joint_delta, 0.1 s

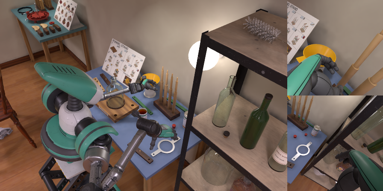R joints 83 129 -39 140 -66 71 -159, 297 -360 1123, 0 0 -100, 100 -1 0, 96, tips 15 -12 123, 21 106 124, 4 106 125, -13 107 122, -28 104 102. L joints 42 21 -33 89 -11 -59 119, 712 160 906, 73 -43 -53, -51 -86 0, 38, tips 15 -21 124, 24 -73 125, 6 -73 125, -10 -40 66, -21 -39 60. Torso joints 228. Base. Camera -221 -877 2045, 47 59 -66, 79 -62 1

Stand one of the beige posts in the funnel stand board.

Rt500500500i500500500r500500500 L500500500500499499500501t500500500i500500500m500500500r500499500l500500500 B500500500
